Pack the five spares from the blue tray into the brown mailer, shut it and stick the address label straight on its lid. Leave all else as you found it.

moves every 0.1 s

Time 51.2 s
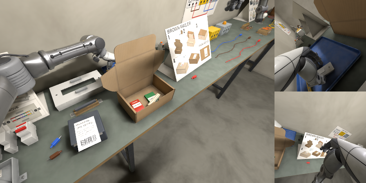C546 R582529361500600500491500600104t509490633i525612635m507613635r489613631e637530292 L466623404500600500409500459038t514477634i525422635m507422635r489422631e401562319

hold
L499500498
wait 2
Lt500498500i500502500m500503500r500503500
Lt501495500i500504500m500505500r500505500
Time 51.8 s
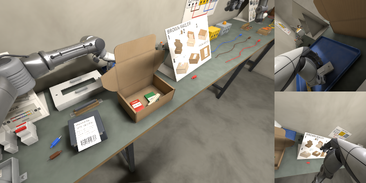C546 R582529361500600500491500600104t509490633i525612635m507613635r489613631e637530292 L466624404500600500409500459036t514476634i525423635m507424635r489423631e401562319

Li500504500r500505500
Li500505500m500505500r500505500
Lt501496500i500504500m500505500r500505500
Lt500501500i500504500m499500500r500505500
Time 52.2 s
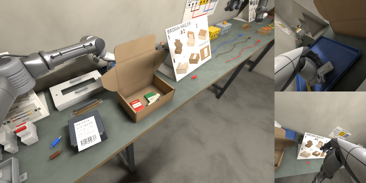C546 R582529361500600500491500600104t509490633i525612635m507613635r489613631e637530292 L466624404500600500409500459029t514474634i525428635m507429636r489429632e401562319

Li500505500m500499500r500505500
Lt501494499i500502500m500502500r500501500
Lt501487498i499503499m500504499r500502499
Lt502482496i499505498m500505498r500502499
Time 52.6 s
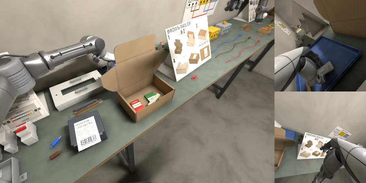C546 R581529361500600500491500600104t509490633i525612635m507613635r489613631e637530292 L466624404500600500409500459028t515474634i525429636m506429636r489431632e401562319

L499496499t502483496i499506498
L499487499t501484496i499508498m500505498
L500474499t501485497
L500464498t501485497
